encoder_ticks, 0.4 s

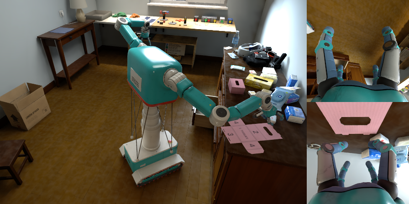R joints 22 70 -1 82 56 -66 -24, 545 -642 100, 58 -21 -79, 76 47 44, 65, tips 0 -39 123, 40 0 123, 0 40 123, -40 0 123. L joints 59 129 -70 99 105 -73 -72, 276 695 214, 5 24 -97, -49 85 18, 126, tips 0 73 123, 73 0 123, 0 -73 123, -73 0 123. Torso joints 316. Base. Camera -578 -1170 924, 37 73 -58, 89 -46 0
2302,2845,2032,2979,2691,1295,1773,65,0,-39,123,40,0,123,0,40,123,-40,0,123,2720,3521,1256,3179,3240,1219,1225,126,0,73,123,73,0,123,0,-73,123,-73,0,123,316,0,0,2048

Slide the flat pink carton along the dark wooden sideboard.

2275,2785,2014,2929,2639,1406,1753,65,0,-39,123,39,0,123,0,39,123,-39,0,123,2720,3521,1255,3179,3240,1219,1225,126,0,73,123,73,0,123,0,-73,123,-73,0,123,316,0,0,2048
